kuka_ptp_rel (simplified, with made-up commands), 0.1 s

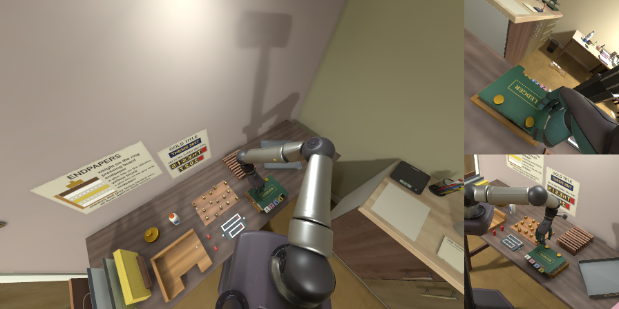R joints 7 81 50 87 109 -83 17, 461 125 130, 12 2 -99, -57 -82 -9, 37, tips 15 21 124, 21 73 126, 4 73 126, -12 73 122, -27 75 109. Torso joints 895. Base. Camera 17 171 973, 60 14 -79, 22 -97 0

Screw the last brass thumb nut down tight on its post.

PTP_REL {A1 -1.03, A2 -2.51, A3 -1.46, A4 5.69, A5 -5.78, A6 1.90, A7 3.18}
GRIP(37.2)
